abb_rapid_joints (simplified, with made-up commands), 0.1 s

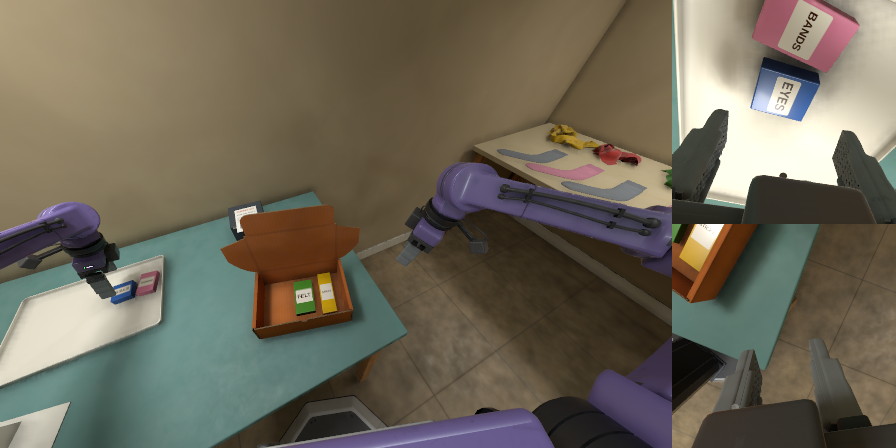R joints 137 67 51 124 -42 -86 24, 427 -216 202, 6 25 -97, 76 -64 -11, 40. L joints 122 57 28 68 -48 -87 -37, 516 576 84, -12 22 -97, -89 -45 1, 84. Torso joints 681. Base. Camera 131 -9 638, 68 -8 -73, -12 -99 0
T_ROB_R: MoveAbsJ [137.4,67.1,50.5,123.5,-41.5,-85.7,23.8], v10, fine, tool0;
T_ROB_R: g_MoveTo 39.7;
T_ROB_L: MoveAbsJ [121.6,56.5,28.4,68.1,-47.7,-87.3,-37.4], v10, fine, tool0;
T_ROB_L: g_MoveTo 83.8;
Set_torso [681.2];
Set_base [0.0,0.0,0.0];

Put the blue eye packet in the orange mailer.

T_ROB_L: MoveAbsJ [121.2,56.4,28.4,67.8,-48.5,-86.5,-37.8], v30, fine, tool0;
Set_base [0.1,0.0,0.0];
